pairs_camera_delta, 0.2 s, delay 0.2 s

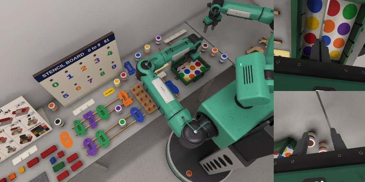R 518 -442 1396, 8 45 89, 93 -36 10, 52. L 364 -212 1344, 12 41 91, 57 72 -40, 2. Base. Camera 1221, -7 -44 -89

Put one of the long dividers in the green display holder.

R: position x=-55 y=-2 z=+18 rotation rx=+1.0 ry=+9.4 rz=+15.0 grip=-1 | L: position x=-1 y=+5 z=+8 rotation rx=-0.4 ry=-0.4 rz=+0.2 grip=-2 | base forward=+0 left=+0 turn_left=+0.0
